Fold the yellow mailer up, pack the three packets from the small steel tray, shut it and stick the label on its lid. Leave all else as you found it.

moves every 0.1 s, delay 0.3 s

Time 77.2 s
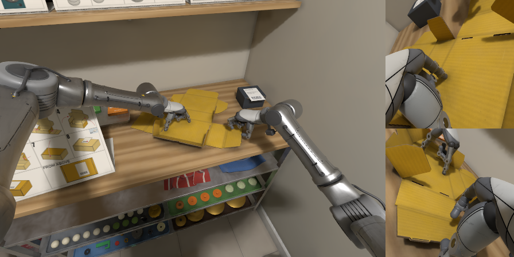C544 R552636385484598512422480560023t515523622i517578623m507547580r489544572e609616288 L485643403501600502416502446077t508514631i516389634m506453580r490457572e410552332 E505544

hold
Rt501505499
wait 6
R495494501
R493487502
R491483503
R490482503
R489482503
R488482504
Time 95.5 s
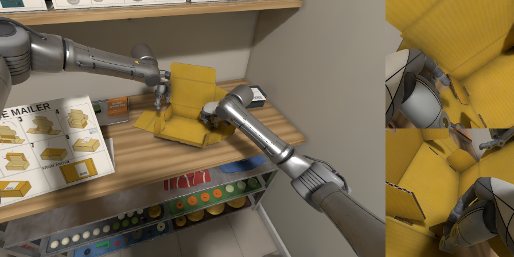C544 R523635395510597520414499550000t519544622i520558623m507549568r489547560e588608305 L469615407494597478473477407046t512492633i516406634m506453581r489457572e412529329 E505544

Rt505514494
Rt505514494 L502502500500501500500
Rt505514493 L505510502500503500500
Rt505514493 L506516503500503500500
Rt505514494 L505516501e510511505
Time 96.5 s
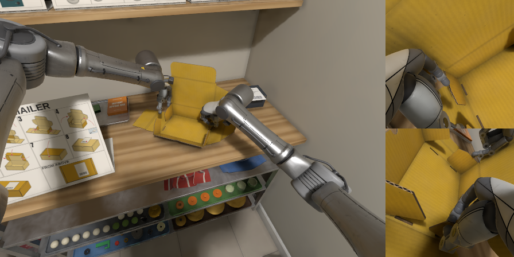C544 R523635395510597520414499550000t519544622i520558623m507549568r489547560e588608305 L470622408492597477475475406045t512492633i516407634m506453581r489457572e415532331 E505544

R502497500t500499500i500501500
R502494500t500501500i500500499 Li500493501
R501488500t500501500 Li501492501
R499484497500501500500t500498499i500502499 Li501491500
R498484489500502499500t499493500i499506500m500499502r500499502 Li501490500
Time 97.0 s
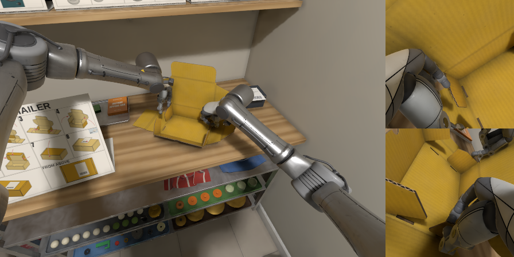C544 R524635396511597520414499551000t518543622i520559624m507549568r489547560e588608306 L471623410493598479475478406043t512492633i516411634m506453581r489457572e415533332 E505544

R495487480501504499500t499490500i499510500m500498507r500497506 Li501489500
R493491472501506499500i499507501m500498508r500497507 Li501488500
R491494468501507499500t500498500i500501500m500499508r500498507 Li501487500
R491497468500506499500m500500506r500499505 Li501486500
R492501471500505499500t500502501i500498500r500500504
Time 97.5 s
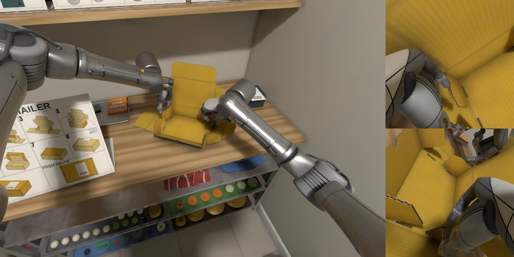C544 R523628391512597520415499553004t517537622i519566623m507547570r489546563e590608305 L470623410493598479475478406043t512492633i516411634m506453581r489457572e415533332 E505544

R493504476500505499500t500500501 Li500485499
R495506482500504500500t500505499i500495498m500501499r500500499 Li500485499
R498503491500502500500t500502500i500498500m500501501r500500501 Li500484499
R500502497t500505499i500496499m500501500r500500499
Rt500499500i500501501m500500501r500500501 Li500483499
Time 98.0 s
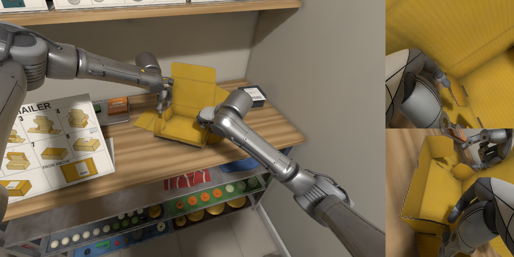C544 R519627376515597521422499562006t517535622i518567624m507546580r489544571e590615299 L470622410493598479475478406044t512492633i517410635m506453581r489457572e415533332 E505544

Rt500501501i500499501 Li500482499
Rt500504501i500496501
Li501481498
Rt501506500i501494500 Li501480498
Rt501505500i501494500
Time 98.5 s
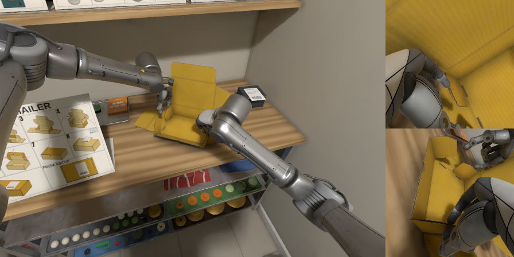C544 R519628374516597520423499564002t518538622i519565624m507547580r489543571e590617298 L470622410493598479475478406044t512492633i516410635m506453581r489457572e415533332 E505544

Rt500502499i500498499 Li500480498
Rt501508496i501493495m500500499r500500498 Li500479498
Rt501514493i502488492m500500496r500500497
Rt502516492i503485491r500500497
Rt502516493m500500497r500500497 Li501479497
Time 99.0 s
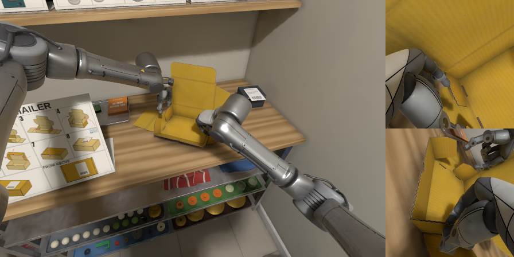C544 R519628374516597520423499563000t518543623i519560625m507547580r489543571e590617298 L470622410493598479475478406044t512492633i516409634m506453581r489457572e415533333 E505544

Rt502516493m500500497r500500497 Li501479497
Rt501515493m500500497r500500497 Li501479497
Rt502515493m500500497r500500497
Rt502515493m500500497r500501497
Rt502515493m500500497r500501497
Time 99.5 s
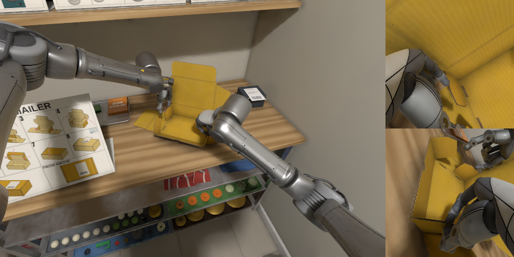C544 R519628374516597521423499563000t519544622i522559624m507547574r489544566e590617298 L470622410493598479475478406046t512492633i516406634m506453581r489457572e415533333 E505544

Li501483498
Rt502514493m500501497r500501498 Li501485498
Li501486499
Li501487499
R501499500m500501499r500501499 Li501488499
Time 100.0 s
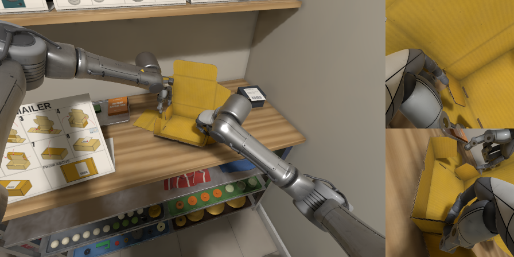C544 R519628374516597521423499563000t519545622i522559624m507547570r489545562e590617298 L471622410494598480475479406047t512492633i516402634m506453581r489457572e415533333 E505544

R501500501 Li502489499
R502501506 Li502489500
R503503512500501499500 Li502490500
R504504516 Li502490500
R504505517500502500500 Li501490499
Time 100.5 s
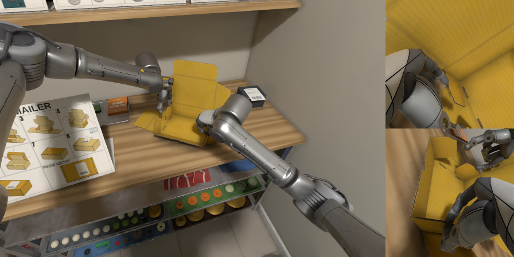C544 R519628374516597521423499563000t519544622i522559624m507549568r489546560e590617298 L471622410494598480475479405047t512492633i516402634m506453581r489457572e415533332 E505544

R504507517 Li501489499
R504508516
R504510514
R503511513
R503513511 Li500485499
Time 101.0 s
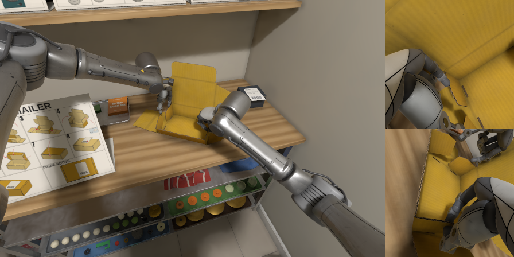C544 R521630382516597520424499565000t519544621i522559623m507549568r489546560e589615300 L470622410493598480475479406045t512492633i517408635m506453581r489457572e415533333 E505544

R502514510
R501511506t504515494
Li500484499
hold
Rt504515494
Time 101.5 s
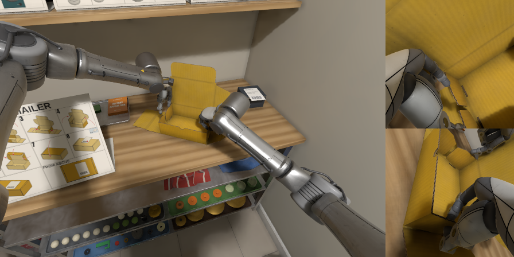C544 R522635388516597520424499565000t519544621i522558623m507549568r489546560e588614301 L470622410493598479475478406045t512492633i516408635m506453581r489457572e415533333 E505544

Rt504515494 Li500483498
Rt505515494 L498511497501500500500
Rt505515494 L498513495507500498500i500482498
Rt505515494 L497514494509500497500
Rt505515494 L497515494508500497500
Rt505515494 L498516495505500497500i502493499
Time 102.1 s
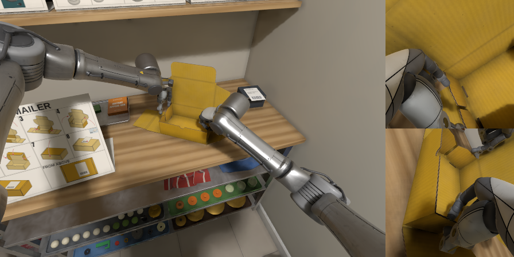C544 R522635388516597521424499565000t519544622i522558623m507549568r489546560e588614301 L470623410494598483474482405046t512492633i516405634m506453581r489457572e414533332 E505544

Rt505515494 L499516495503500498500i503503501
Rt505515494 L500515495i503512503
Rt505513495 L499515495i503517504
R500502500t502505498i499495497 Lt500501501i502520504
R500500500t500499500i500499500 Li503523504
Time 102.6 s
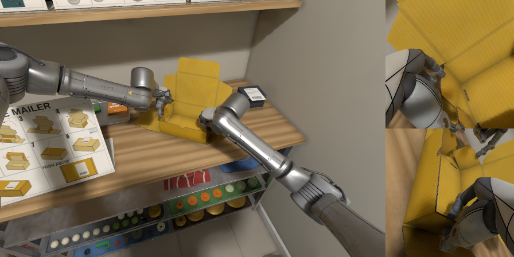C544 R522635388516597521424499565000t519544622i522558623m507549568r489546560e588614300 L470625409500600500474500403055t512491632i516386631m506453581r489457572e404539328 E505544

R499499500i500501500 L499516497i503523503
R499497500i501500500 Li502516501
R500484500 Lt500502500
R501468499499501501500t500499500i500501500
R505463497497502503500t499495499i500505499m500500501r500500501
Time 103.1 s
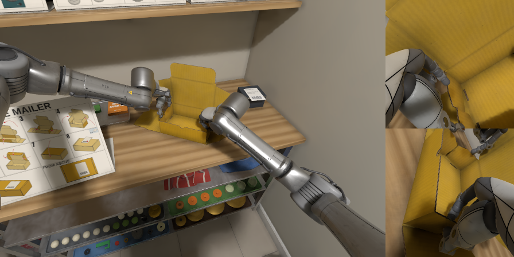C544 R522635388516597520424499565000t518542622i522559624m507549568r489546560e588614301 L470625409500600500474500403046t512492633i517406635m506453581r489457572e404539328 E505544

R511469494495504506500t498490500i498510500m500499505r500498505
R517476492493506509500t498489500i497511500m500499506r500499506 Lt500499500
R519480491492507511500t498488501i497511501m500500506r500499506 L498516495
R519481491492507511500t498489500i497510500m499500506r500499506 Lt500499501
R519483491492507511500m499499506
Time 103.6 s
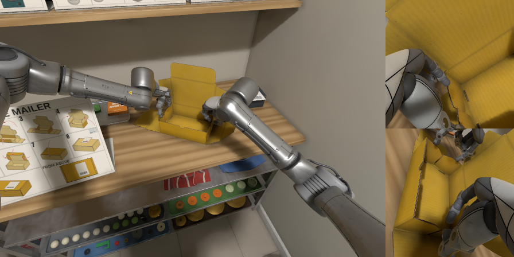C544 R525621386511598515427497568006t517536622i521567623m507548571r489545563e590610304 L470625409500600500474500404046t512493633i517407635m506453581r489457572e404539328 E505544

R513488493494505508500r500499503 Li501509500
R505495497i499501500
R500500500499501500500m500500501
Li501507500
hold
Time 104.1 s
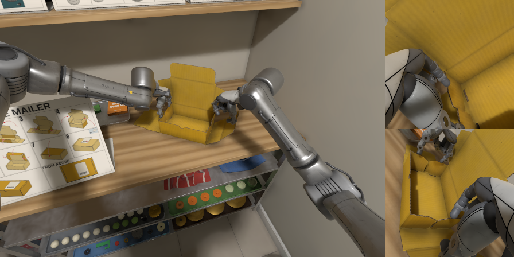C544 R533612381494600503435494576024t515523622i517579624m506547579r489543571e595610301 L470625409499600499474499404045t512492633i517408635m506453581r489457572e404539328 E505544

Rt500498502i500503503m500500503
Rt498491509i501512510m499503519 Li500506501
Rt495479512i504524511m499520541
Rt495473508i506526507m500546548 Lt500500499
Rt496478502i506518501m501556534
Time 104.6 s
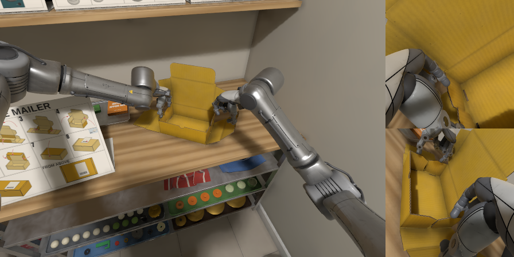C544 R533613381495600503436495577026t515521623i517581626m506547582r489543571e595610301 L470625409499600499474499404045t512492633i517408634m506453581r489457572e404538328 E505544

Ri505505500m501541513 Li501505501
Rt499495499i503503499m501524501
Lt500500501
hold
Ri500501500
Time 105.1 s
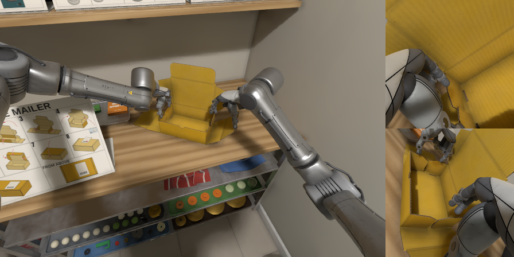C544 R533613381495600503436495577100t509491633i525610635m506605636r489543571e595610302 L471625409500600500473500404045t512492632i516408635m506453581r489457572e404539328 E505544

R501499500t501504501i500496501m500498500 Li501504500
R510496496500501501500t501508501i500492501m500494500 L497516496498499500500
R520493490500502501500t502510501i500489501m500491501 L497516496499499500500e501507501
R527491486500503501500t502510500i500489500m500490500 L497516496500500500500i501503500
R528490486500503502500t502510500i500490500m500490500 L497516496501500500500
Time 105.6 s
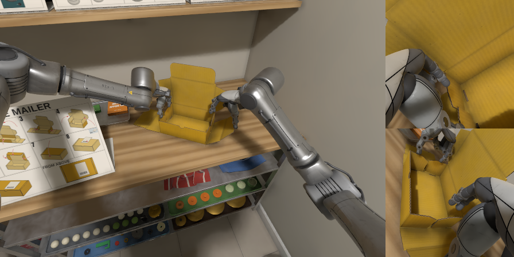C544 R533612381495600503436495577102t509492633i525610635m507612635r489543571e595610302 L471625409500600500474500404045t512492633i516408635m506453581r489457572e404539328 E505544

R528492488500502502500t502510500i500490500m500489500
R527496490500502501500t501505500i500496500m500489500
R526503492t501504500i500496500m500495500 Lt500502501i500501501
R526509494499501500500t501503500i500497500m500496500
R523514497t500504500i500498500 Lt500503501i499500500
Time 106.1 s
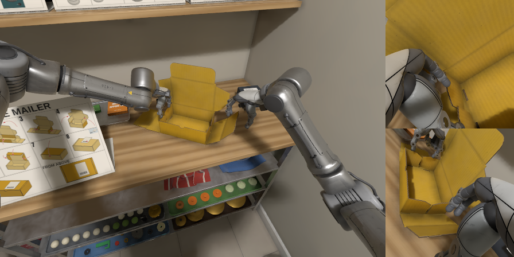C544 R547608374492600504440492579069t512509634i525593636m507595635r489543571e605611295 L470625409499600500474499404043t512490633i517409634m506453581r489457572e404538328 E505544

R518518499t500499500m500499500e505508486 Li499499500
R511520500t500502500i500499500m500499500
R504520500t500510499i500495499m500495499r500500498 Lt499504501i500498500
R500520500t500501500i501500500m500499500r500500501
R499519500i500501500r500500501
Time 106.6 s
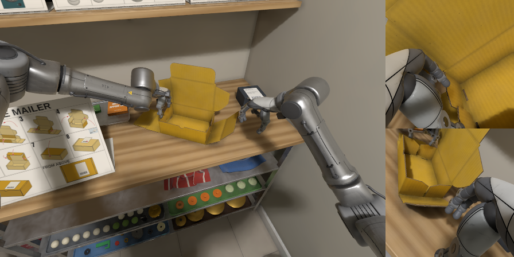C544 R559614372491600503441492580061t512512634i525590636m507590635r489543571e612614287 L470625409499600500474499404043t512490633i516409635m506453581r489457572e404538328 E505544

R499513500i500502500 Li501498500
L497516497t499505500
Li501498500
Li501498500
Lt499506500
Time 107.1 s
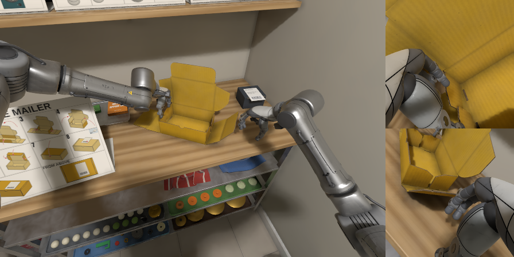C544 R560623372491600503441492580059t512513634i525589635m507588635r489543571e611618283 L470625409499600500474499404044t512490633i516407634m506453581r489457572e404538329 E505544

Li501498500
hold
hold
Lt499507500i501498500
hold
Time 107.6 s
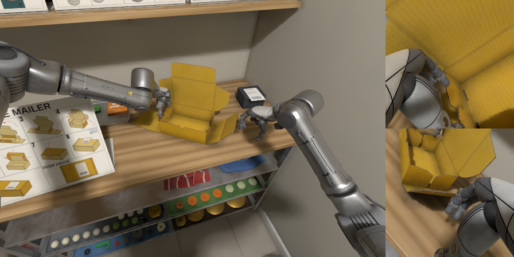C544 R560623372491600503441492580059t512513634i525589635m507588635r489543572e611618283 L470625409499600500474500403044t512491633i516407634m506453581r489457572e404538328 E505544

Li501497501
Lt499507501
R493497502
R482493506501499502500
R473490509501499503500 L497516498499500500500t499508500
R470489510501498503500
R471489511502496503500
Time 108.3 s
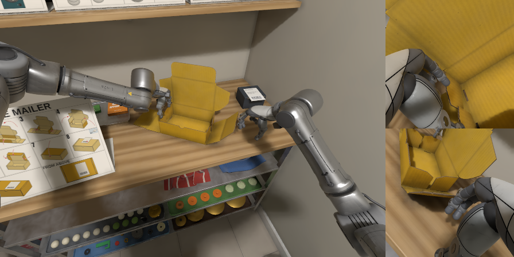C544 R558622372491600503441492580059t512513634i525589635m507588635r489543572e611618283 L470625409499600501474500403045t512491633i516406635m506453581r489457572e403539328 E505544

R474490512503493504500 Li500497500
R476492512504489504500
R476495513505486505500
R475498514505486505500
R473501514504487504500 Li501496500
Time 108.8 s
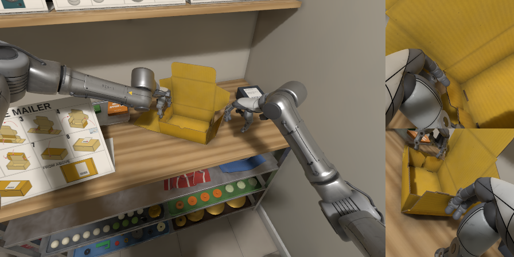C544 R544616378484599506435485575059t512513634i525589635m507588635r489543572e604616291 L470625409499600500474500403046t512493633i516407635m506453581r489457572e404538329 E505544

R472503514504488503500i501500501
R471504514504489503500 Lt499505500
R472507514505489503500e480497512
R475513513506487504500i500501500e481499509
R480519512506487505500i500503499 Li502497500
